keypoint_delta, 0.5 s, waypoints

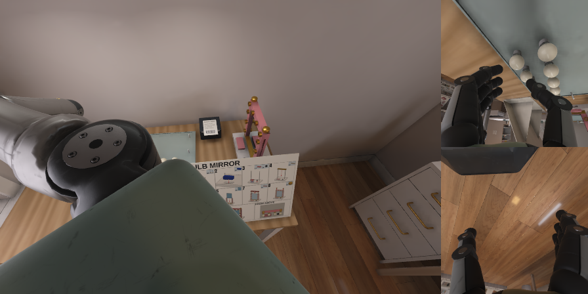R 265 1115 -312, 8 99 -9, 73 1 69, 126, tips 0 -79 143, 23 77 145, 0 78 144, -23 78 145. L -451 675 387, 39 89 -23, 45 3 89, 41, tips 0 30 145, 23 -29 147, 0 -29 147, -23 -29 147. Base. Head 49 53. Camera 1526, 0 80 60, 100 0 0

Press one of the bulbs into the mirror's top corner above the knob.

R500500500t500499499i500500500m500500500r500500500 L503531503501500503497499495t500500500i500500500m500500500r500500500 B500500500 E500500
